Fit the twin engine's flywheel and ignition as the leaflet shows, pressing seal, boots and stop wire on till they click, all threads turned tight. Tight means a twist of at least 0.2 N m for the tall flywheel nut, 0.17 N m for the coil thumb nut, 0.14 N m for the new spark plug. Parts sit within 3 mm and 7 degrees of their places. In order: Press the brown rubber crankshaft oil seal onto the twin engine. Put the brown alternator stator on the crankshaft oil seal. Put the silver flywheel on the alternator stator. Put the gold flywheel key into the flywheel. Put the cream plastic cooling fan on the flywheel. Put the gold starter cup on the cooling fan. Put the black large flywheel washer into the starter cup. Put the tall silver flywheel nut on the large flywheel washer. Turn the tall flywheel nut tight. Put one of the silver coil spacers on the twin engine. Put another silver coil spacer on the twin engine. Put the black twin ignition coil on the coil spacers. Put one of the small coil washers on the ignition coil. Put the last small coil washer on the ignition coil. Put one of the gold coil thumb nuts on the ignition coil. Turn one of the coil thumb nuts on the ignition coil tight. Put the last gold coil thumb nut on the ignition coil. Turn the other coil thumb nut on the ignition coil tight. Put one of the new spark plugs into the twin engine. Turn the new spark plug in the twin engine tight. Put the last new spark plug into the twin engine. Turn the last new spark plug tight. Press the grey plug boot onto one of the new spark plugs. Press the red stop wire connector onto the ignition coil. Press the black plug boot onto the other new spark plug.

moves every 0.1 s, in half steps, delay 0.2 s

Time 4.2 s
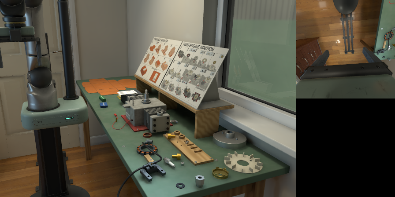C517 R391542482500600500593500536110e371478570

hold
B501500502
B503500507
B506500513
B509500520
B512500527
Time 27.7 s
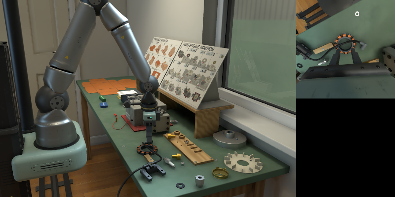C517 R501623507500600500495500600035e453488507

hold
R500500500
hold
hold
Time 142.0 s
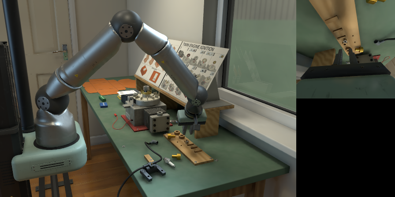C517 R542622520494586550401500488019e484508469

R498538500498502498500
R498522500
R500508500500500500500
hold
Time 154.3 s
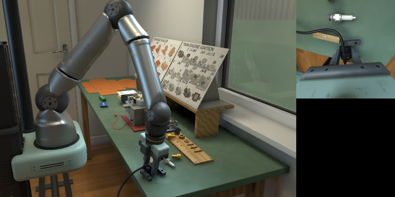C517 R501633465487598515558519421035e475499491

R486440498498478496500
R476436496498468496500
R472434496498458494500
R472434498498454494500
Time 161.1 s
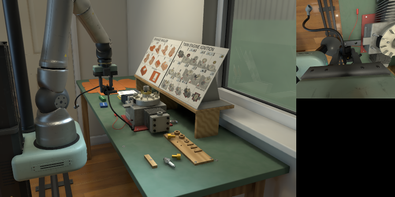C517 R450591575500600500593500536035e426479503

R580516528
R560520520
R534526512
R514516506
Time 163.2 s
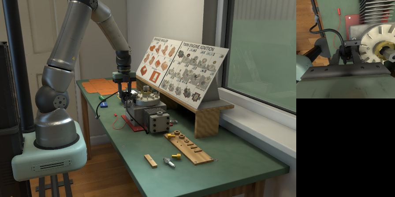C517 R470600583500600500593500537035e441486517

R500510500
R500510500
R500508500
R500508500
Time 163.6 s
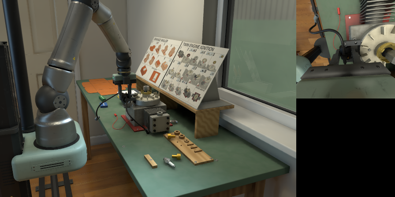C517 R470603583500600500593500537035e442487518

R500510500
R500510500
R500510500
R500510500
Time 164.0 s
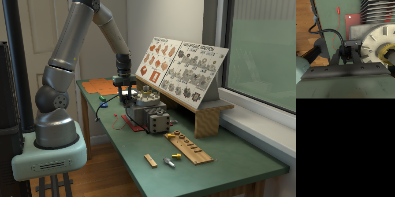C517 R470605583500600500593500537035e443488519

R500510500
hold
hold
hold
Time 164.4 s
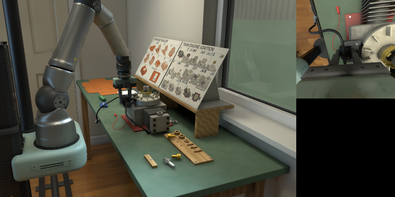C517 R470607583500600500593500537035e444489520

hold
hold
hold
hold
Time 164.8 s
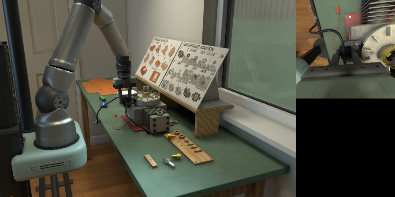C517 R470607583500600500593500537035e444489520

R500500500500500500510
R500502500500502500508
hold
hold
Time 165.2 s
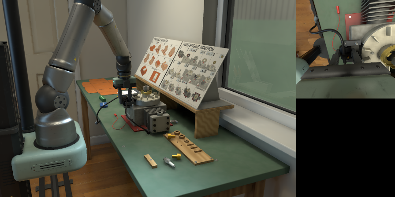C517 R470607583500600500593500537045e444489520

hold
R500484500
R500458500
R508450484500494500500
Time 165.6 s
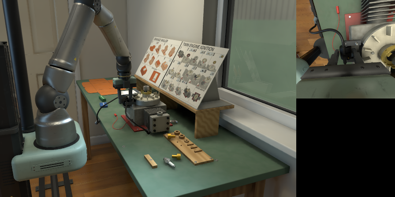C517 R470607583500600500593500536043e444489520

R520460460500484500500
R538472432500474500500
R550482410500468500500
R562494404500464502500
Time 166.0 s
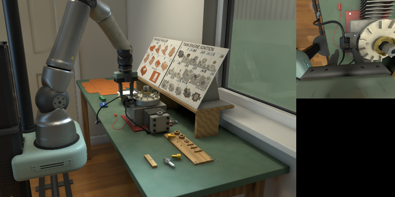C517 R474598577501600500590499544043e440485514

R570504408500462500500
R578514412498460500500
R582520418498460500500
R588524422500462500500
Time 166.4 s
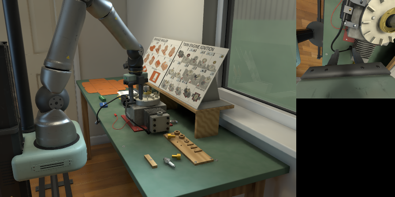C517 R488597557500600500574499567043e440482504

R588526424500462500500
R588526424500460500500
R588526424500460498500
R588526422500462498500
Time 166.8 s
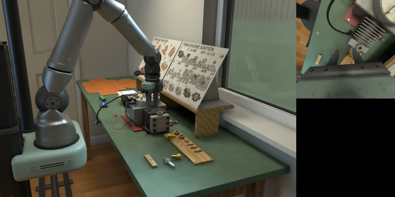C517 R507602539500600500551500586043e450485500

R588526422500462500500e562530462
R588526422498460500500e564534458
R588524424500460498500
R586524426500462498500
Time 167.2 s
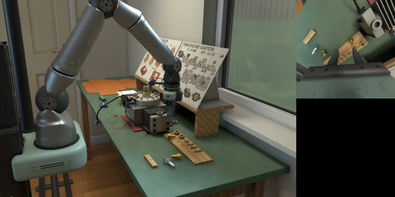C517 R527608522500600500524500597043e463490493

R588526422500462500500
R588526422500462500500
R588526422500462498500
R584528426500462498500
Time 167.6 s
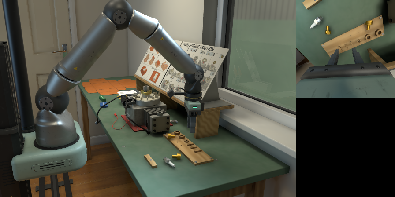C517 R547614506499600501494499600043e476499484

R582530430500464498500
R562536448500474498500
R530544474498488500500
R508536494498496500500
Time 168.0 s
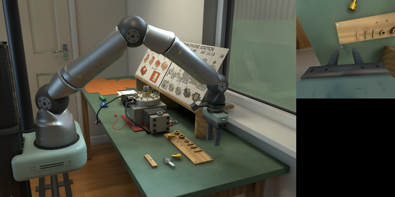C517 R565620490500600501467499594043e488513474

hold
R500500500500500498500
hold
R498500500500500500481
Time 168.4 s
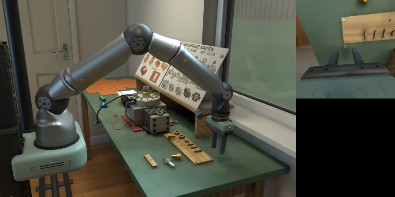C517 R567626488500600500464500593043e493519473

R498516500
R498540500
R500550500
R498544500
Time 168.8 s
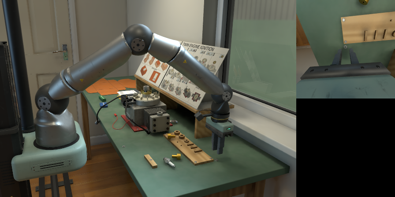C517 R567628488500600500464500593024e493519473

R500528502
R500514502
R500502500
hold
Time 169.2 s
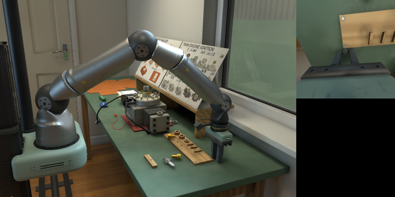C517 R567636488500600500464500593024e496524473

R500500500500500500496
hold
R500502500500500500496
R500500500500500500496
R500500500500500500496
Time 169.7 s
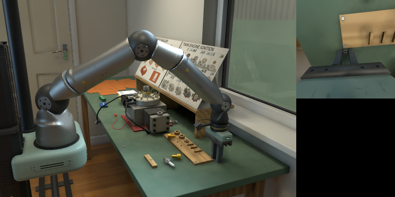C517 R567636488500600500464500593020e496524473

R500500500500500500496
R500500500500500500496
R500500500500500500497
hold
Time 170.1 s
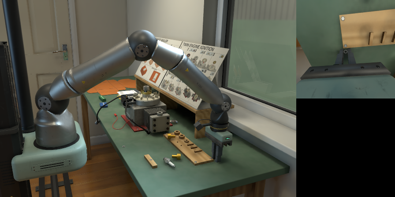C517 R567636488500600500464500593013e496524473

R500500500500500500497
R500500500500500500497
R500500500500500500497
R500500500500500500497
R500500500500500500497
R500500500500500500497
R500500500500500500497
R500484500500500500497e494492492
R500458500500500500497
R486442510500500500497
R466440528500500500497
R446440548500500500497
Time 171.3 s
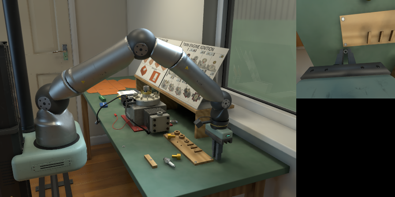C517 R567632488500600500464500593012e494521472

R430442562500500500497
R420446572500500500497
R418450576500500502497
R418460582500500502497
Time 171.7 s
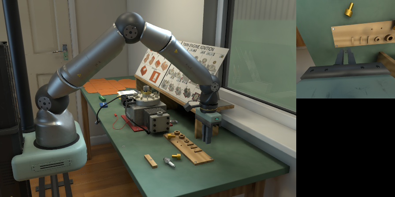C517 R556619497501600500464500593012e485508476

R420470586500500502497
R420474590500500502497
R420476592500500500497e458472532
R420478592500500500497e460474530
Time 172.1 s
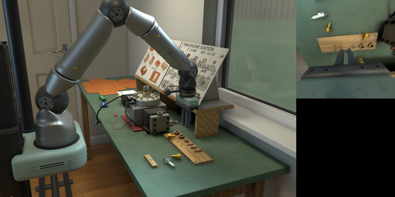C517 R537610515500600500464500593012e472496485

R422478590500500502497e460478534
R422478592500500502497
R420478592502500500497
R420478590502500500497
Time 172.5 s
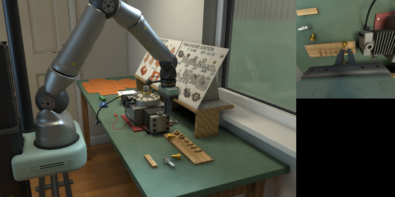C517 R520605535500600500464500593012e463490492

R420478590500500502506
R420478592
R422478592
R422480588
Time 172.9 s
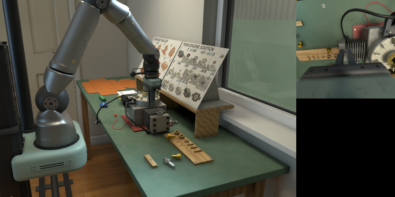C517 R502600555500600500464500593012e454487500

R424482586
R444500566
R472528532
R494532510
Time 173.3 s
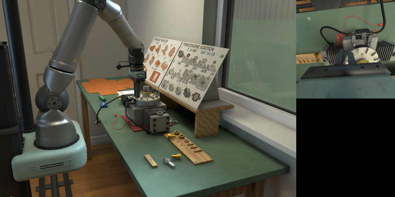C517 R484595575500600500464500593012e450486508

R498516502
hold
R500500498
hold
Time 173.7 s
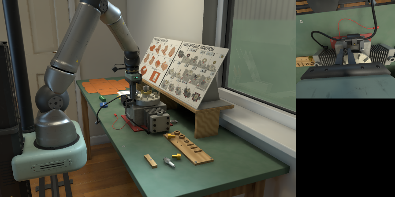C517 R480600579500600500464500593012e451488512

hold
hold
R502500500
R502502500
R502506498
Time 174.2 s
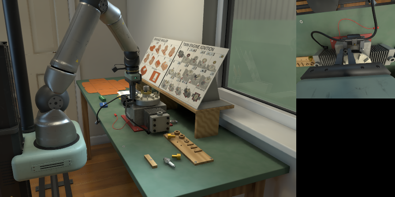C517 R480600579500600500464500593012e451488511

R500510498
R500512500
R500512502
R500512500
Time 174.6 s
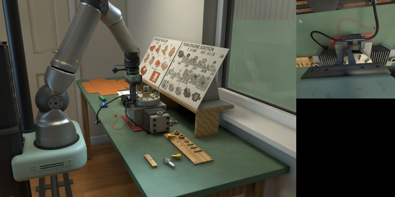C517 R481602579500600500464500593012e452489512

hold
R500502500
hold
hold
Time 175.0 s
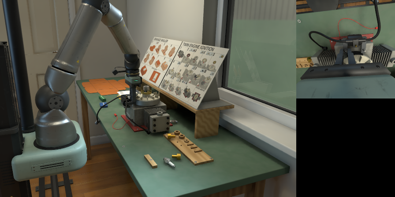C517 R481604579500600500464500593012e453489513

R500500500500500498512
hold
R500498500
R500482500e500496490
R500462498
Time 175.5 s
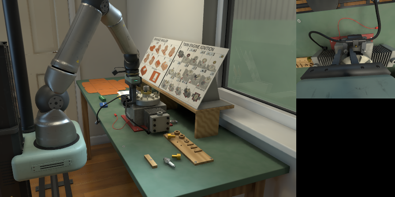C517 R481604579501600500464500593024e452489513

R498460474500502500500
R494470444500506502500
R492480418500510500500
R492488402500514500500
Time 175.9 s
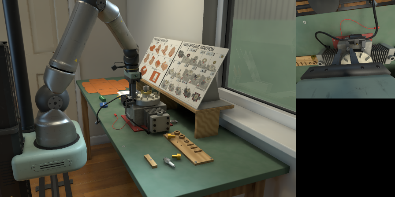C517 R480597575500600500465500594024e450487509

R490490394500514500500
R492490392500514502500
R490490394498514502500
R490490394498514500500
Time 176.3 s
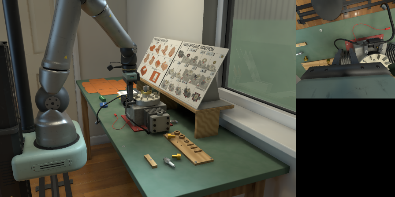C517 R479594553501600501474500597024e437480497

R490488396500514500500
R492490400500512500500
R494492418498510500500
R494494442498508500500
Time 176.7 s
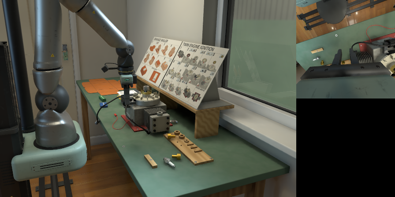C517 R477591530500600501485499599024e420477490

R496496468
hold
R502500498
hold
